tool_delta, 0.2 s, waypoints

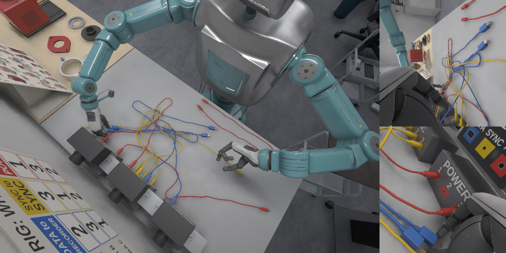R -355 794 290, 8 100 0, -3 0 -100, 11, tips 15 28 124, 15 65 125, 6 43 74. L 141 629 113, -59 72 -36, 52 0 -85, 13, tips 15 -27 124, 15 -66 125, 6 -44 75. Base. Camera 809, 4 93 37, 100 -4 0

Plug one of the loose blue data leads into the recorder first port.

R501500500t500500500i500500500m500501500 L500500500500500500501i500500500m500500500 B500500500
